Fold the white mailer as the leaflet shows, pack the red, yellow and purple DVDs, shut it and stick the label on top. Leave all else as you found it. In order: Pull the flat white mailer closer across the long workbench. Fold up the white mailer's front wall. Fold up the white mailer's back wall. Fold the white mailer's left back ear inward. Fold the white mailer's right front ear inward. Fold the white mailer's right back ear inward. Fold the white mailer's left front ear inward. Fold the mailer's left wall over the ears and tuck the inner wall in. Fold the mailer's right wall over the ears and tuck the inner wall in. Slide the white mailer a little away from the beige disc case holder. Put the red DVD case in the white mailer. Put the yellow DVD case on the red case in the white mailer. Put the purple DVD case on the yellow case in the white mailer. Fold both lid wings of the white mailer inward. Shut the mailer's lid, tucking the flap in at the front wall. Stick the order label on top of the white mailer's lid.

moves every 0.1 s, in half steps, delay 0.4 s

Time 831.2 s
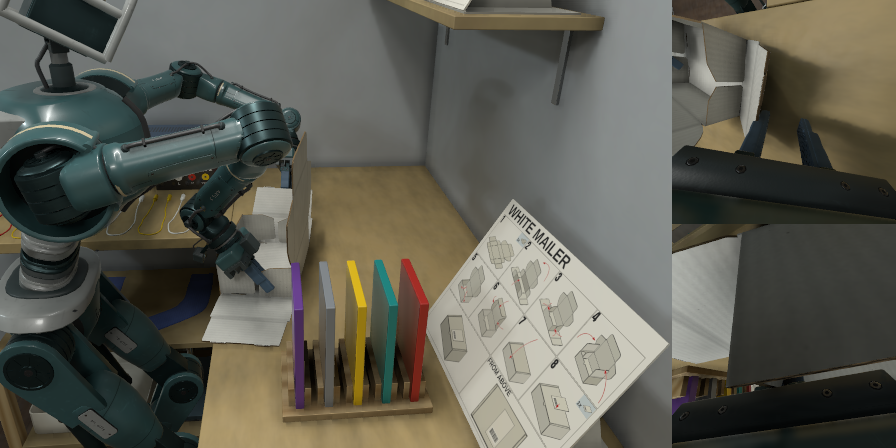C526 R464661498562579496508500600003e468565461 L465650592496584445506555584041e396580628

L497526460472500503500
L497534455470500503500
L495534449477500502500
L497526445486500501490
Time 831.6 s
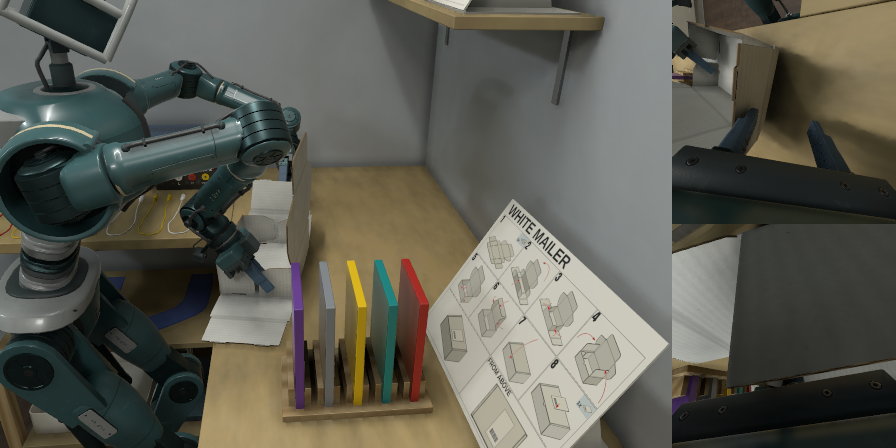C526 R464661498562578495508500600003e467565461 L464647584495575434505566575068e396580628

L496498444502500499500
L495470449519500499500
L496468444530500497500
L497484435535500497500
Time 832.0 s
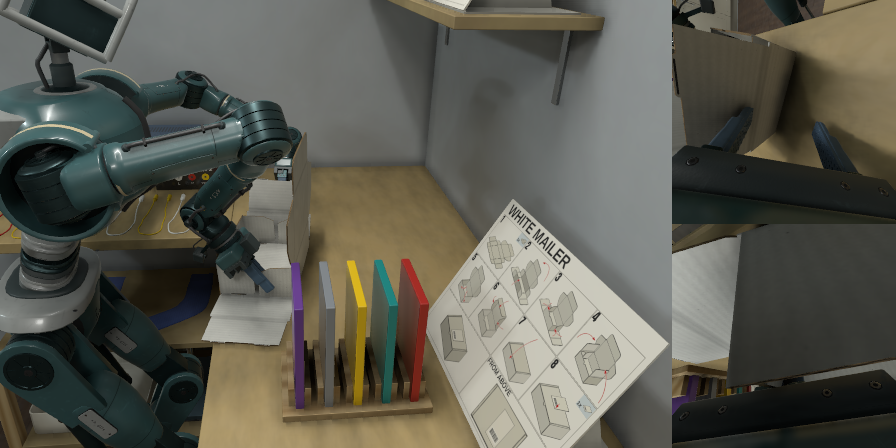C526 R464661498562579495508500600003e467565462 L464653574494562422504579562077e399586627

L493496430529500499500
L491498427523502501496
L494508455530500500500e542460476
L500514483540500497492
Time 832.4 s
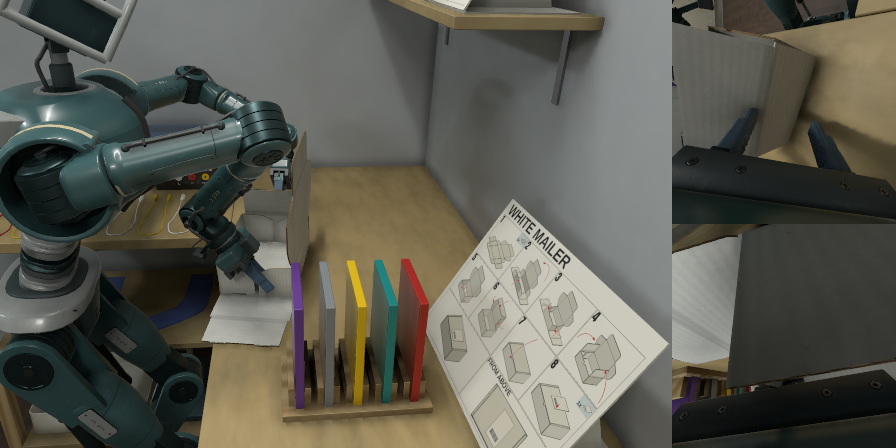C526 R464661497562578496507499600003e468565461 L463649563495572431505569572065e400583627

L500516500546500495500
L501518502548500497491
L501522504548500497500e550470460
L501526504546500498493e552488459
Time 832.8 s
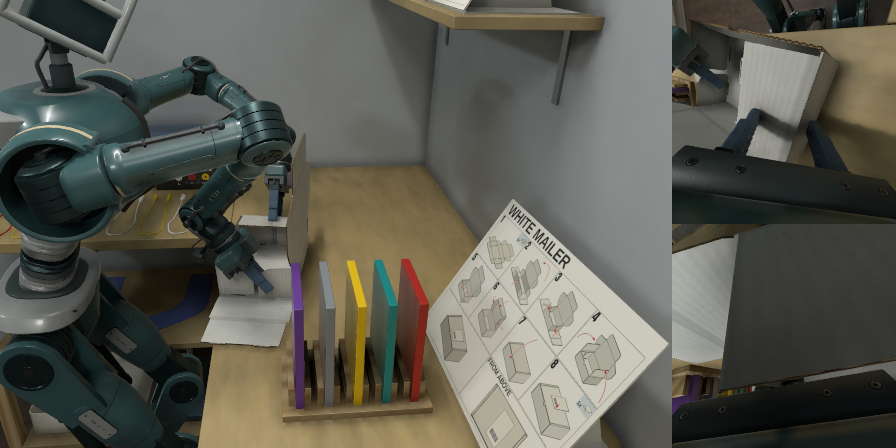C526 R464661497562578495508501600003e467565461 L462649552496586448506552585057e407576623

L500540507540500497500e549504461
L500556507532500499490
L500560513517500500500e527530483
L500554510506500501483e510544500
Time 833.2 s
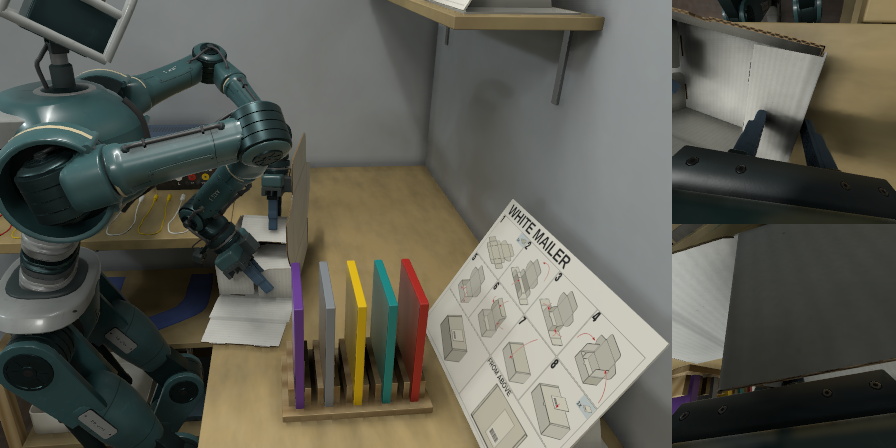C526 R464661497562578495508500600003e467565461 L462652553499598481507519598042e417566616

L500536517e497536510
L501524522500498503490e489522516
L501518524501498502490e492510509
L501512524506498501490
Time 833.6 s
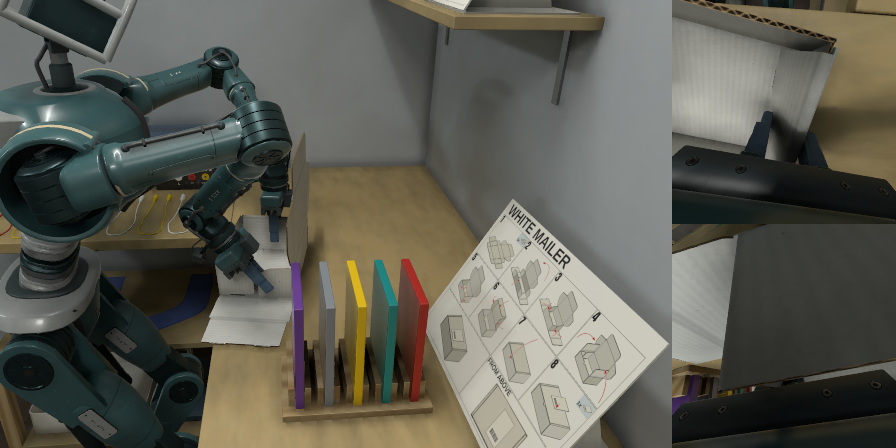C526 R464661497562578495508500600003e467565462 L463661555501600500508500600028e425568609

L501512522507498502490
L500512517507498502490
L501512514506498501491
hold
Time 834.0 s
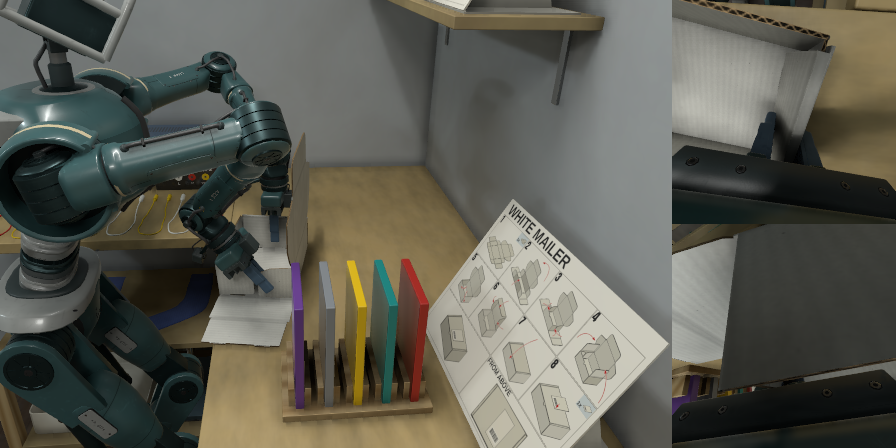C526 R464661497562578495508500600003e467565462 L463661556501600497508503600022e423571612

hold
hold
L500520507501500502497
L500526507
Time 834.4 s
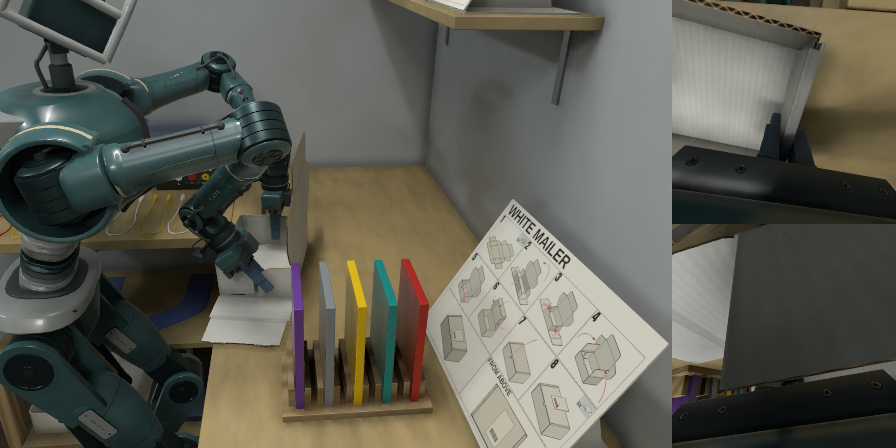C526 R464661498562578495508500600003e467565462 L463661558501600499507501600010e422571612

L500528507
hold
hold
L503502500500500500500
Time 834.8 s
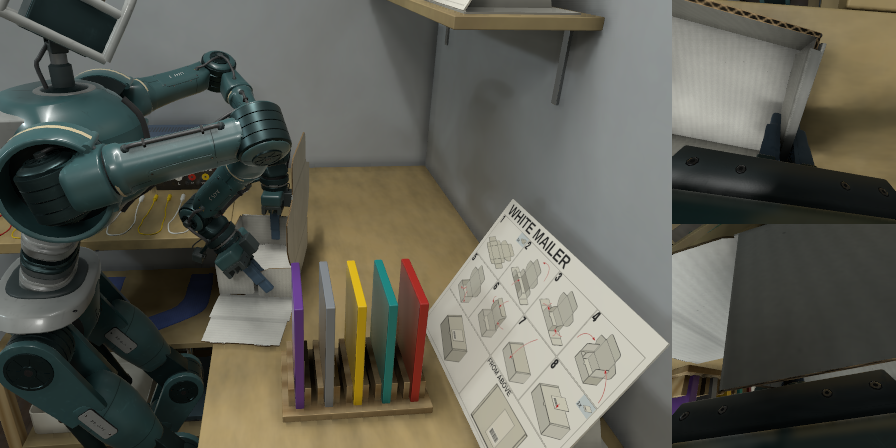C526 R464661498562578495508500600003e467565462 L463661558501600500508500600009e423571612

hold
L503502500
hold
L500500500500500500500
hold
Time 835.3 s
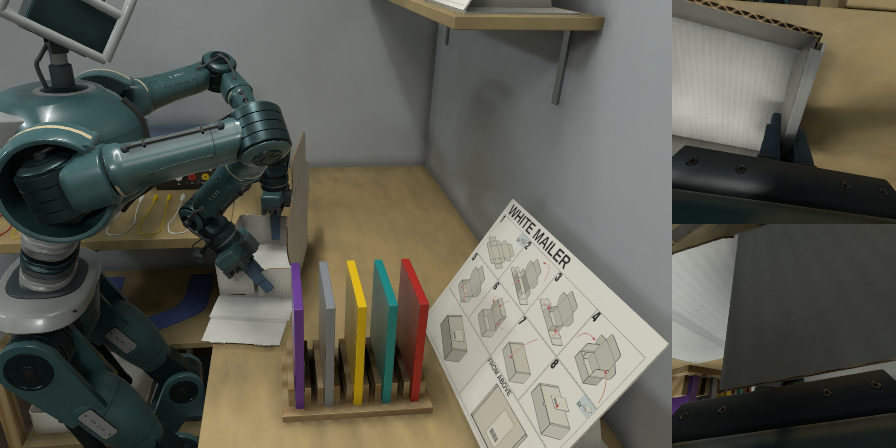C526 R464661498562578495507500600003e467565462 L463661558501600501508499600009e423571612

hold
hold
hold
hold
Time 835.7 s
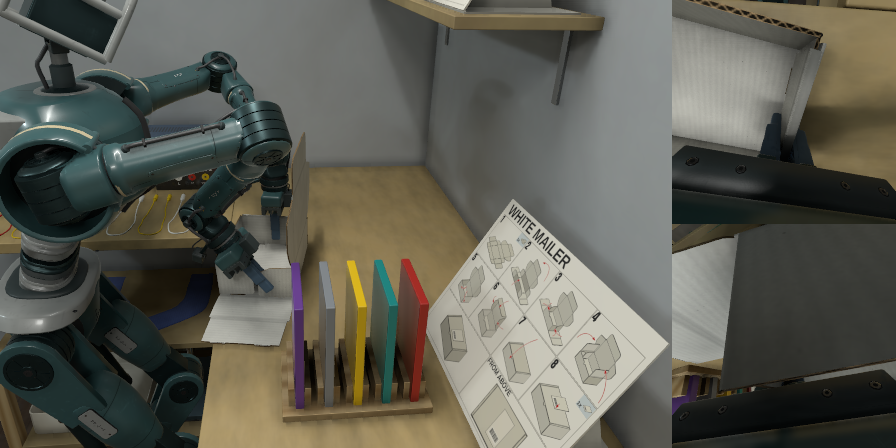C526 R464661498562578495508500600003e467565462 L463661558501600501508499600009e423571612

L500504500
L501520502498500501500
L501534504497498502500
L500536507
L500534507
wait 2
R510506500500500507511 L499516506
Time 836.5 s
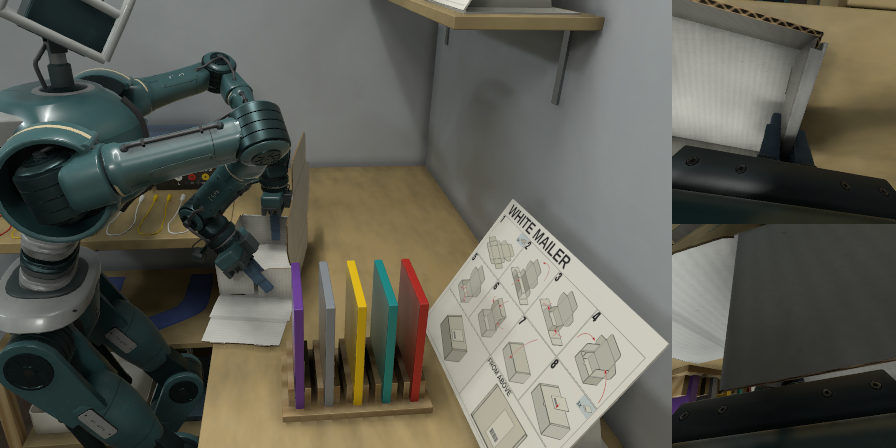C526 R464661498562578495508500600003e467565462 L463662558501600501508499600010e423572612

R516506501501500522525 L499506506
R527502510503500530500 L499504506
R527496523504498532500
R521494539504498522500 L498504501500500503500
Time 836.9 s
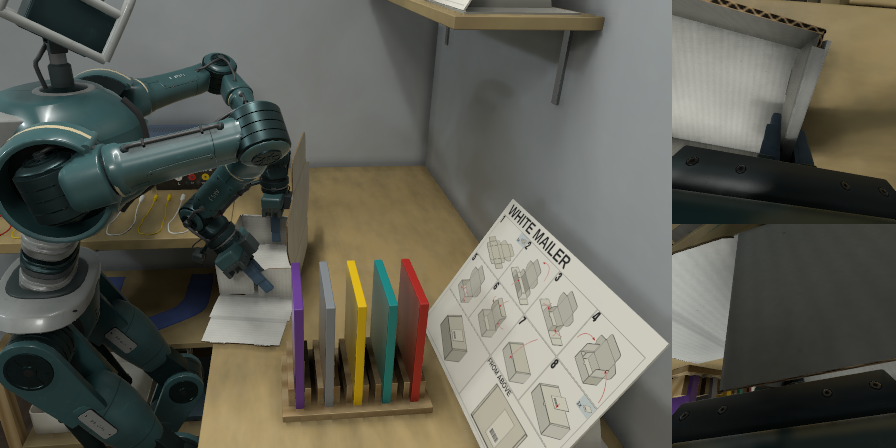C526 R464661498562579495508500600003e467565462 L463662558501600501508499600009e423572612

R515498554501500512503
R507500560501500504500
R504500556
R501498542
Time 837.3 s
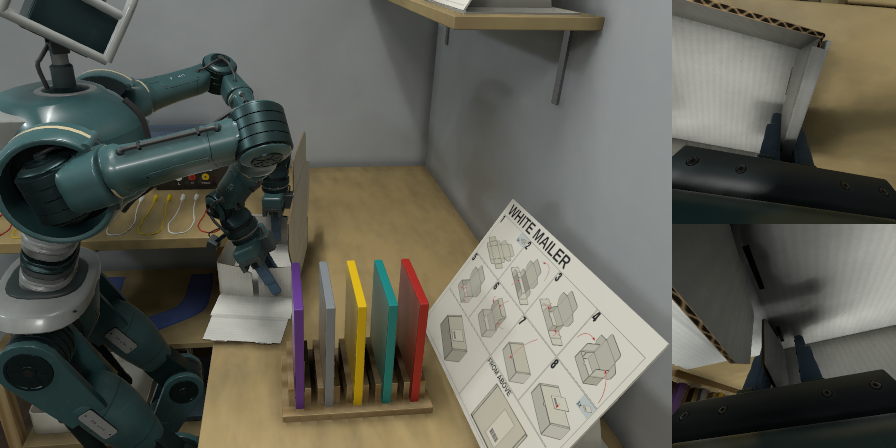C526 R468662499545589496508501600028e469562452 L463662559501600500507500600009e423572612

R501500514
R499500466500500497500
R495500429500500497500 L498502497
R485500419505500496500e503480440 L498496497503502500500
